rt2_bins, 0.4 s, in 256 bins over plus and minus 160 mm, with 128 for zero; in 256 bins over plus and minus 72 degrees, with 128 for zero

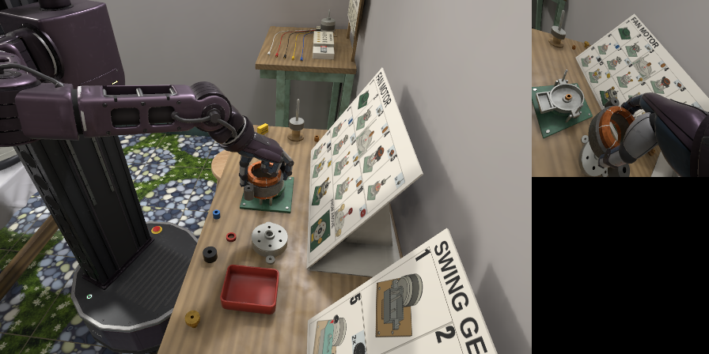R 587 -54 155, 0 -1 -100, 69 73 0, 70, tips 13 -1 105, 21 82 105, 5 81 106, -9 35 47, -18 35 43. Base. Camera 825 -517 578, -35 69 -63, 89 45 0

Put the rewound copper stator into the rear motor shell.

0 108 178 128 127 128 156 80 128 128 128 128 128 128 128 128 128 128 128 128 128 128 128 128 128 128
